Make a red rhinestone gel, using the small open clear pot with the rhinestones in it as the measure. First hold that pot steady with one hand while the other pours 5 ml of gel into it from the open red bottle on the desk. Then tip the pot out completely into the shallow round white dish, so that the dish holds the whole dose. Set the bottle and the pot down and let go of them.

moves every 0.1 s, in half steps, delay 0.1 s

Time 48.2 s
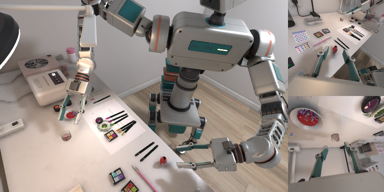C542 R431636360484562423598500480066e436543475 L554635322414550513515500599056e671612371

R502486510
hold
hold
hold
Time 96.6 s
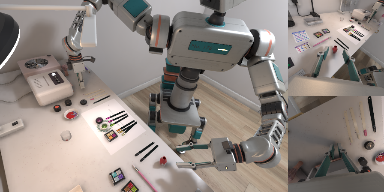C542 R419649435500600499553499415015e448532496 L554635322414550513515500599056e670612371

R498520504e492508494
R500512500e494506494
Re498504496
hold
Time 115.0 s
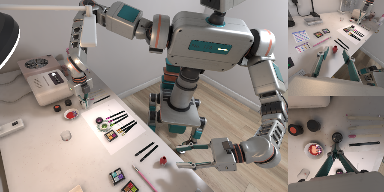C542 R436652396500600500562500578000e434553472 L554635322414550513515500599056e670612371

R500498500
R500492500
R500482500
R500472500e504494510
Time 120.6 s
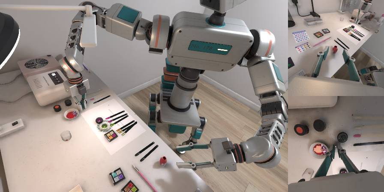C542 R432652393500600500562500578011e433555471 L554635322414550513515500599056e671612371

hold
R500504500500500500503
R500504500500500500503
R500504500500500500496
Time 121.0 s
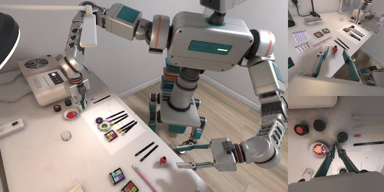C542 R432652393500600500562500578011e433555471 L554635322414550513515500599056e671612371

R500506502
hold
hold
hold
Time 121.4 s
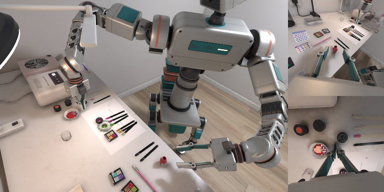C542 R432652393500600500562500578004e433555471 L554635322414550513515500599056e671612371

hold
hold
hold
hold
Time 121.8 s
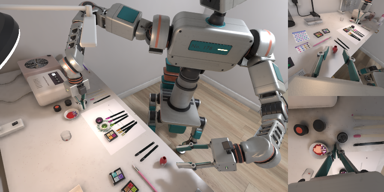C542 R432652393500600500562500578004e433555471 L554635322414550513515500599056e671612371

R498502500
R498498500
R498494500
R500488500
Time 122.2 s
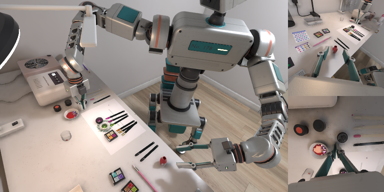C542 R432652393500600500562500578004e433555471 L554635322414550513515500599056e671612371

R500478500
R502472500
R500468500
R500470498
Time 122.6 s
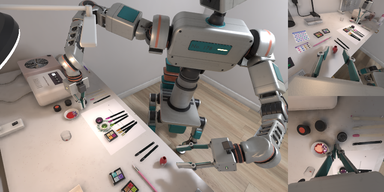C542 R432649393500600500562500578004e433554472 L554635322414550513515500599056e671612371

R500474498
R500484500
hold
hold
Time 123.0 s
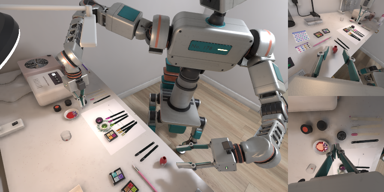C542 R432645393500600500562500578004e434552473 L554635322414550513515500599056e671612371

hold
hold
hold
hold
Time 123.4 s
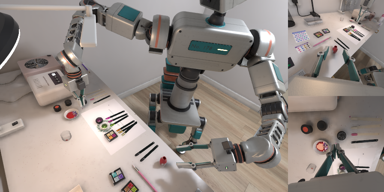C542 R432645393500600500562500578004e434552473 L554635322414550513515500599056e671612371

R500494500500500500526
R502488502500500500540
R508476504500500500540
R516468511502500500535
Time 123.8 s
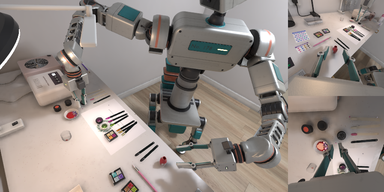C542 R432643393500600500562501578035e434552473 L554635322414550513515500599056e671612371

R521460515
R525460517e507482522
R521466517
R517476513
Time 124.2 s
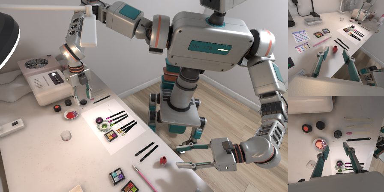C542 R436637395499600500562500578057e435549476 L554635322414550513515500599056e671612371

R510488508
R506494502
hold
hold
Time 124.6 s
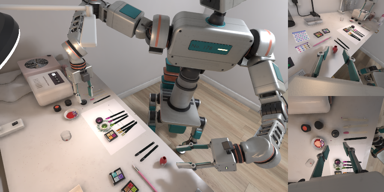C542 R437635396500600500562500578057e436547478 L554635322414550513515500599056e670612371

R500500500
hold
hold
hold
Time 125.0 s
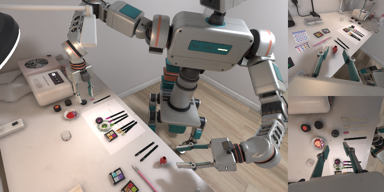C542 R437635396500600500562500578057e436547477 L554635322414550513515500599056e670612371

hold
hold
hold
hold
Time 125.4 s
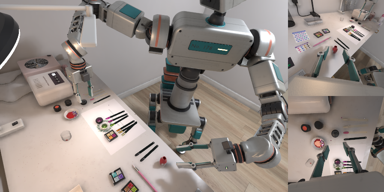C542 R437635396500600500562500578057e436547477 L554635322414550513515500599056e670612371

hold
hold
hold
hold
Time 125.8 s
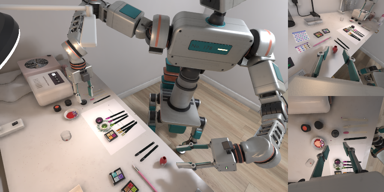C542 R437635396500600500562500578057e436547477 L554635322414550513515500599056e670612371

hold
hold
hold
hold
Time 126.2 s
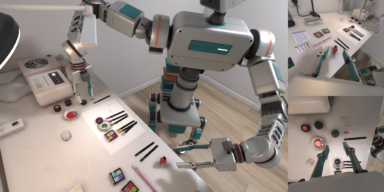C542 R437635396500600500562500578057e436547477 L554635322414550513515500599056e670612371

hold
hold
hold
hold
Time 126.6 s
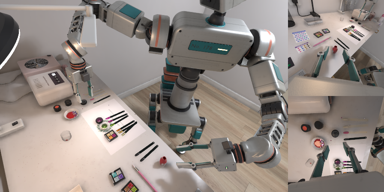C542 R437635396500600500562500578057e436547477 L554635322414550513515500599056e670612371

hold
hold
hold
hold
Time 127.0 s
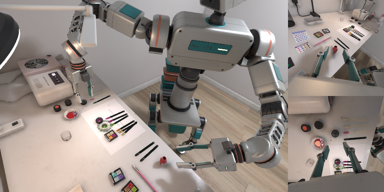C542 R437635396500600500562500578057e436547477 L554635322414550513515500599056e670612371

done
